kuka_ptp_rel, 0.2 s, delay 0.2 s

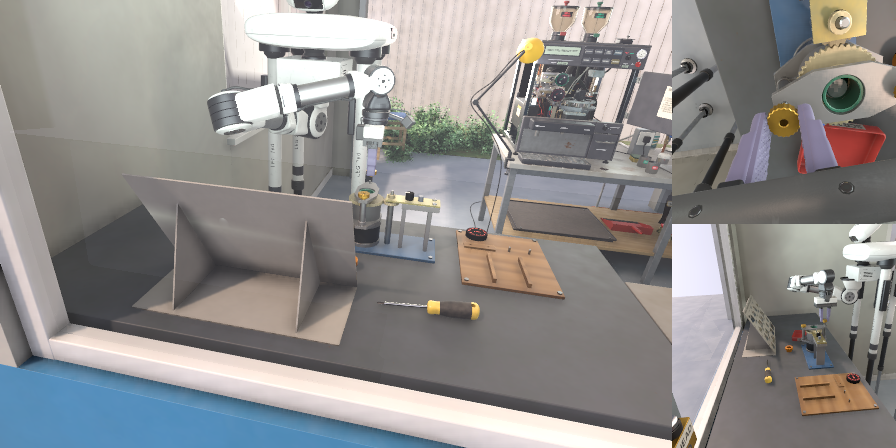R joints 20 99 -66 131 -67 101 -158, 461 242 187, 0 0 -100, 100 7 0, 25. Torso joints 624. Base. Camera 1499 366 517, -89 -18 -43, -22 97 4

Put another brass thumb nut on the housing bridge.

PTP_REL {A1 -0.06, A2 -0.09, A3 -0.15, A4 -0.02, A5 -0.15, A6 0.00, A7 -0.20}
GRIP(9.2)
